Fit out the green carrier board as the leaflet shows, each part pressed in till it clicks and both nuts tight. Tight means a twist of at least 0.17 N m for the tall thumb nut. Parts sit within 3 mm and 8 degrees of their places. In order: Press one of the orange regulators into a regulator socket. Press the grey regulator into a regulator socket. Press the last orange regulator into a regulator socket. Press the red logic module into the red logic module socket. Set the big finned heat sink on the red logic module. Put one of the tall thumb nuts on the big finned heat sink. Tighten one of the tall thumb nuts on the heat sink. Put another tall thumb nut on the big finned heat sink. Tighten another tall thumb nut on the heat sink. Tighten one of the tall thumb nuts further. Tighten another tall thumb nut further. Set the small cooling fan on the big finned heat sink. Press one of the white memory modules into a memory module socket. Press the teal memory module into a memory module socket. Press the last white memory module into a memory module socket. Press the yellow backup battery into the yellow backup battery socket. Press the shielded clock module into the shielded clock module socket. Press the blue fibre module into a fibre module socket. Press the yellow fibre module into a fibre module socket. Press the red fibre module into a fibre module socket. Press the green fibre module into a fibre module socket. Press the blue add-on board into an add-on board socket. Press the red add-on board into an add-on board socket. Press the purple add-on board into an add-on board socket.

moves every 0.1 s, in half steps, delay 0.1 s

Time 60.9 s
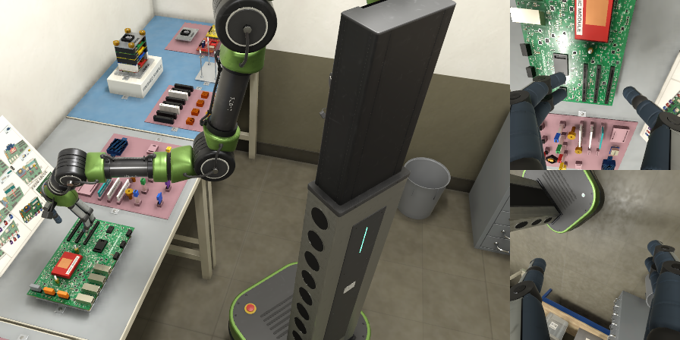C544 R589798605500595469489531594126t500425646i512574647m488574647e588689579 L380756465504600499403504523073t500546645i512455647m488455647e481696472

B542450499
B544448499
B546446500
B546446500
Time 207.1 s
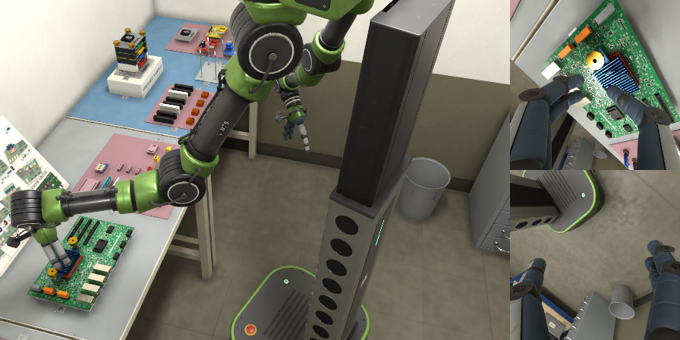C544 R547798602511595471457531585126t500425646i512574647m488574647e556689576 L380755433516598489446518583030t500524646i512478647m488477646e465687439

L503472600495502509500
L505496594495502509500
L504522566
L503536536
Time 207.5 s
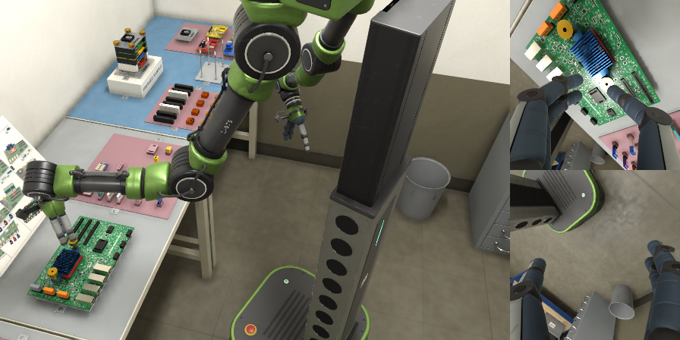C544 R548798602511595471457531585126t500425646i512574647m488574647e556689576 L380751450510598486447518583031t500525646i512476647m488476646e470689445

L501544512500500502500
L500544502
L502542498
L502536498
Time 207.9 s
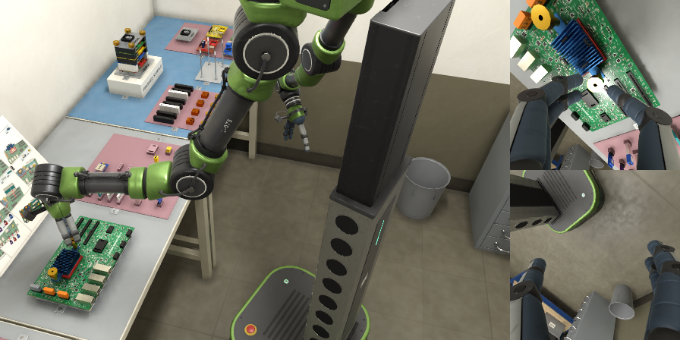C544 R548798602511595471457531585126t500425646i512574647m488574647e556689576 L380759453510598485447518583031t500525646i512476647m488476646e470690447

L502522500
hold
hold
hold
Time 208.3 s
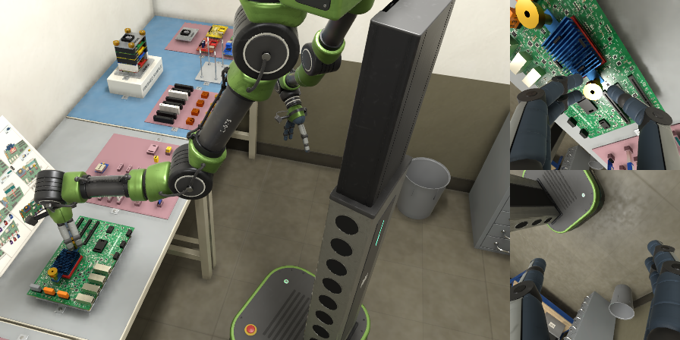C544 R548798602511595471457531585126t500425646i512574647m488574647e556689576 L380763453509598485447517583031t500525646i512476647m488476646e469689447

L502498498500502500500t500496500i500505500m500504500
L502498500500506500500t500495500i500506500
L502498500500512500500t500495500m500504500
L502498500500518500500t500495500i500506500m500504500
L502498500500528500500t500495500i500506500m500504500
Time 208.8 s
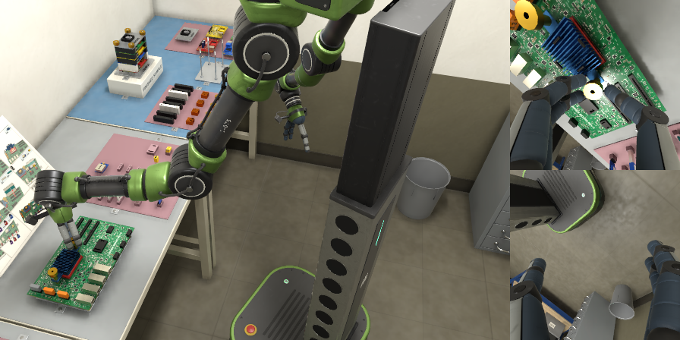C544 R548798602511595471457531585126t500425646i512574647m488574647e556689576 L380763453509598485449518584023t500520646i512481647m488480646e469689447

L504498500500534500500t500495500i500501499m500504500
L504500500500538500500t500500499i500500499m500504500
L504500500500540500500t500487495i500512496m500509497
L504498500502540500500t500477488i500521492m500516493
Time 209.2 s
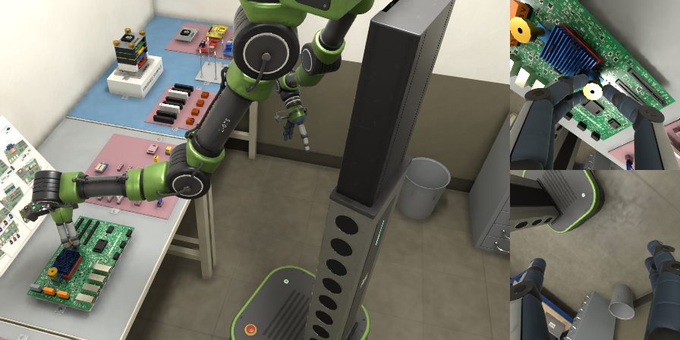C544 R548798602511595471457531585126t500425646i512574647m488574647e556689576 L380763453506598483466518592017t500517646i512483647m488483647e468689447

L504498500502540500500t500475487i500521491m500518492
L504498500500540500500
L504498500500540500500i500520491
L504496498500540500500
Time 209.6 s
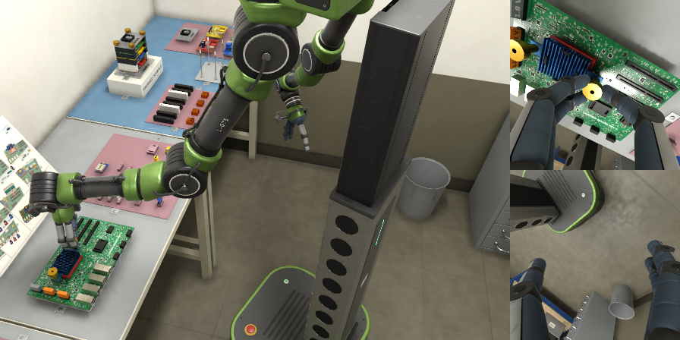C544 R547798602511595471457531585126t500425646i512574647m488574647e556689576 L380763453502599483490517598012t500515644i512486646m488485646e466688447

L504496498500538500500t500477489
L504498498500538500500
L504498498500540500500t500474487i500523490m500520491
L504496498500540500500t500471484i500526488m500523489
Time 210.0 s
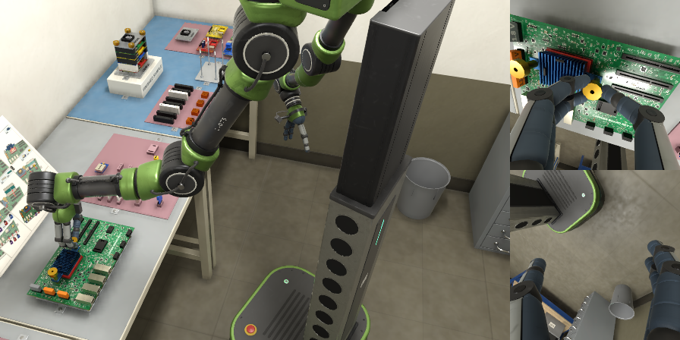C544 R548798602511595471457531585126t500425646i512574647m488574647e556689576 L381763453497598483513517598012t500515644i512486646m488485646e465687447

L504496498500540500500t500468481i500528486m500525488
L504496498500540500500
L504498498500540500500
L504498498500540500500t500469481
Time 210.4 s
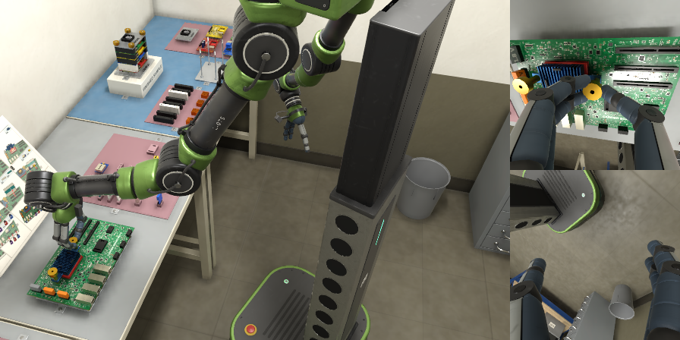C544 R548798602511595471457531585126t500425646i512574647m488574647e556689576 L381763453493599484537517591012t500514644i512486646m488485646e463686447

L504496498500540500500
L504496498500540500500
L502496498498540500500
L502496498498540500500
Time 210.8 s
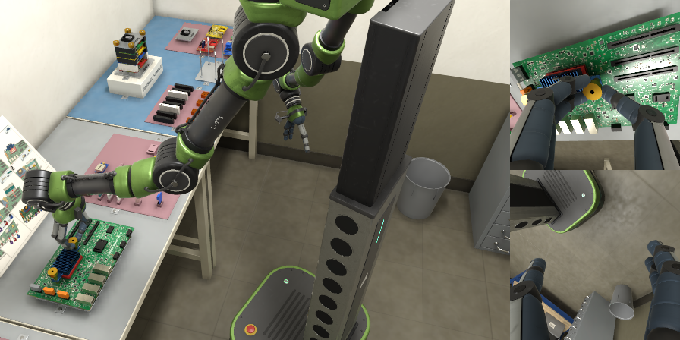C544 R548798602511595471457531585126t500425646i512574647m488574647e556689576 L381763453489599487558517580012t500514644i512486646m488485646e461685447

L502496498500540500500
L502496496500538500500
L502496496500538500500
L502496496500540500500
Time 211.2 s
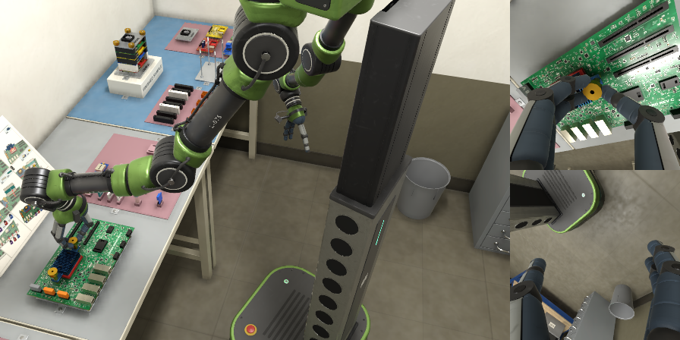C544 R548798602511595471457531585126t500425646i512574647m488574647e556689576 L381763453486598489575517563012t500514644i512486646m488485646e460684447

L502496496500540500500
L502496496498540500500
L502496496498540500500
L502496496500540500500
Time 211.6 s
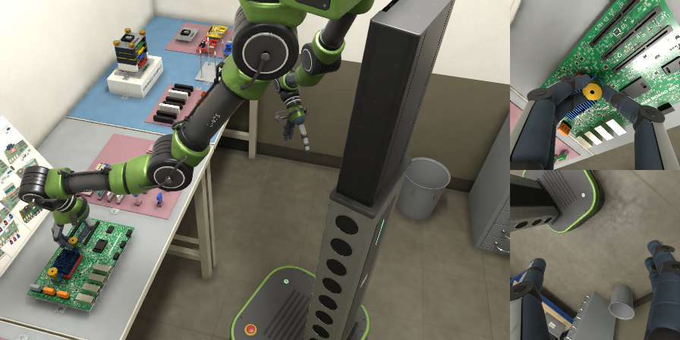C544 R548798602511595471457531585126t500425646i512574647m488574647e556689576 L381763452484598493588517543012t500514644i512486646m488485646e459683448

L502496496500540500500
L502496498500540500500
L502496498498540500500
L502496496498540500500
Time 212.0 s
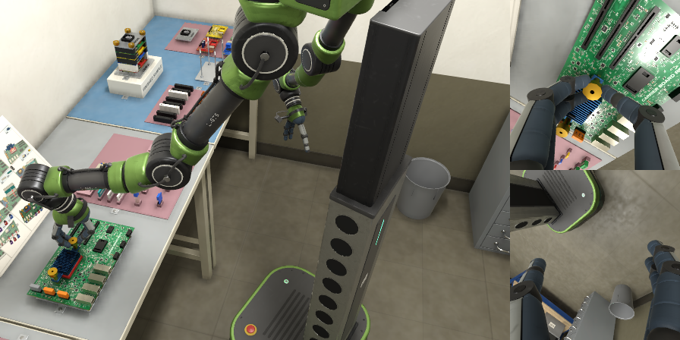C544 R548798602511595471457531585126t500425646i512574647m488574647e556689576 L381763452483599497596517521012t500514644i512486646m488485646e458683448

L500496496500538500500t500469482m500525487
L500496498500530500500
L500496498500522502500
L500496498500516502500
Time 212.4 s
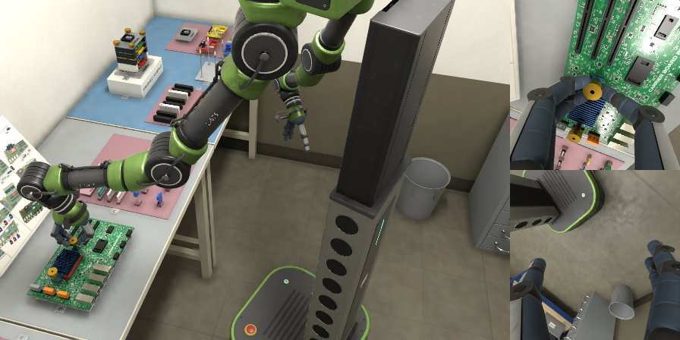C544 R548798602511595471457531585126t500425646i512574647m488574647e556689576 L382763452483599501599517499012t500514644i512486646m488485646e457682449

L500496498500514502500
L500496498498514500500
L500496498498514500500
L500496498500514500500
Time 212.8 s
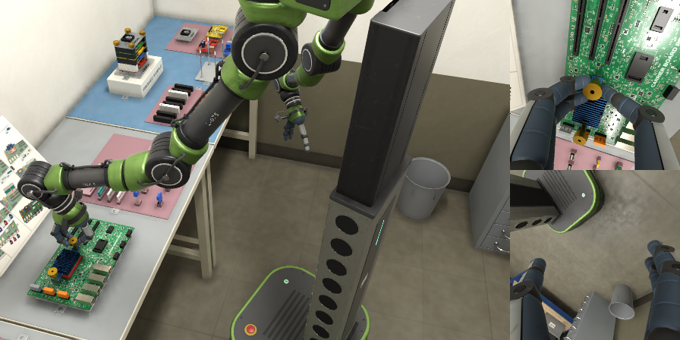C544 R548798602511595471457531585126t500425646i512574647m488574647e556689576 L382763452483599502598517489012t500514644i512486646m488485646e457683449

L500496498500514502500
L500496498500514502500
L500496498500514502500
L500496498500514500500
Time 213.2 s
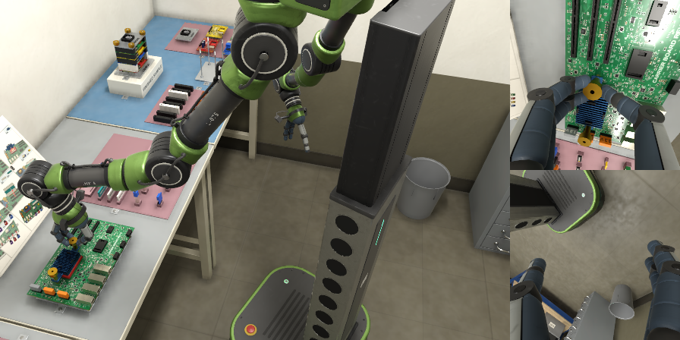C544 R548798602511595471457531585126t500425646i512574647m488574647e556689576 L382763452483599503597517481012t500514644i512486646m488485646e458683450

L500496498500514500500
L500496498500512500500
L500496498498512502500
L500496498500514502500
